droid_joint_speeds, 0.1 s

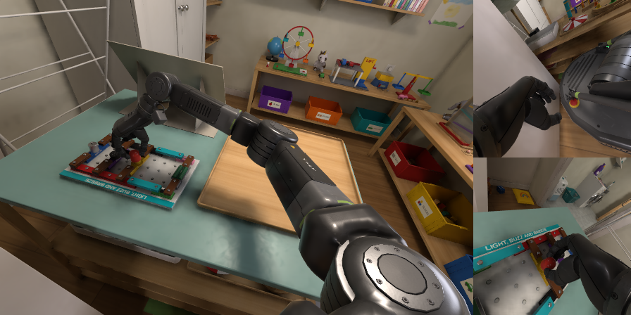R joints 87 37 -64 67 95 -71 -39, 642 -197 823, 0 0 -100, 46 89 0, 21, tips 14 29 124, 24 65 125, 6 65 125, -10 43 56, -22 42 51. L joints -55 23 2 96 128 -27 -128, 23 255 439, 5 -17 -99, -84 53 -13, 31, tips 15 -23 124, 21 -70 126, 4 -70 125, -12 -71 122, -28 -73 109. Torso joints 159. Base. Head -45 34. Camera 155 -63 1243, 46 -59 -67, -69 -71 14

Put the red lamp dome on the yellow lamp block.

[-0.05, -0.02, -0.01, -0.04, -0.01, 0.02, -0.05, 0.94, 0.000, 0.000, 0.000, 0.000, 0.000, 0.000, 0.000, 0.000, 0.000, 0.000, 0.000, 0.000, 0.000, 0.000, 0.000, 0.00, 0.00, 0.00, 0.00, 0.00, 0.00, 0.00, 0.68, 0.000, 0.000, 0.000, 0.000, 0.000, 0.000, 0.000, 0.000, 0.000, 0.000, 0.000, 0.000, 0.000, 0.000, 0.000, 0.000, 0.000, 0.000, 0.00, 0.00, 0.00]
